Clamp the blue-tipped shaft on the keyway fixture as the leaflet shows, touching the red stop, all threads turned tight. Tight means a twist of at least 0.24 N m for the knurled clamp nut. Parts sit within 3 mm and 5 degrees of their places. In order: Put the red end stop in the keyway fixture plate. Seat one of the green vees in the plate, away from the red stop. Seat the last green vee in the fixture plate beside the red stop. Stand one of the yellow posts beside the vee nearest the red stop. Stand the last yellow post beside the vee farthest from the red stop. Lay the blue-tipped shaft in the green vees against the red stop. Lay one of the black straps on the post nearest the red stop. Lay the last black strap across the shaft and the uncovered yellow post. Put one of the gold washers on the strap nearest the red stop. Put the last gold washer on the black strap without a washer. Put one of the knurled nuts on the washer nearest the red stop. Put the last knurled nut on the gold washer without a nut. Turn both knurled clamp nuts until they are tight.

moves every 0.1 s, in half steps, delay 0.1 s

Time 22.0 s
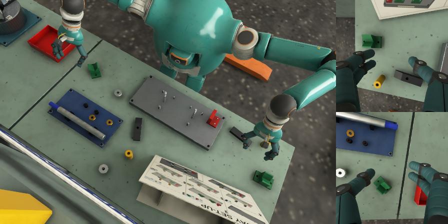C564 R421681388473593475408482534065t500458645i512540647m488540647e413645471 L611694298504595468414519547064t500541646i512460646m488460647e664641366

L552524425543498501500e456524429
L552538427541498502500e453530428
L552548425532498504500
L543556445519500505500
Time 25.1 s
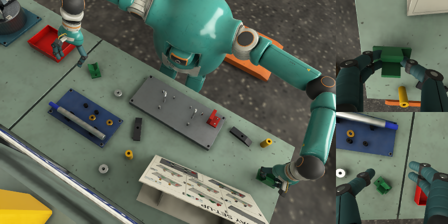C564 R422681388473593475408482534065t500458645i512540647m488540647e413645471 L625707282501600499412501547029t500523645i512477646m488477647e655649351

L444406558484502498500
L435422568478502498500
L428430572471500499500
L422442577467500502500
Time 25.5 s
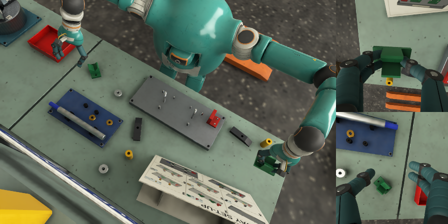C564 R422681388473593475408482534065t500458645i512540647m488540647e413645471 L612688294502599485412509547029t500523645i512477646m488477647e660642358

L419448580466502506500
L419456582475502508500
L419462580487502509500
L417468580498504510500e474490473
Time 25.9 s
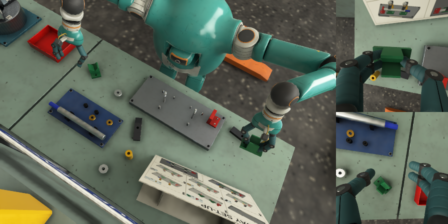C564 R422681388473593475408482534065t500458645i512540647m488540647e413645471 L595678310499593464412516545029t500523645i512477646m488477647e661640361

L415470579504504509500e464486462
L413474581506504510500
L413480581507504512500
L415488581509504513500
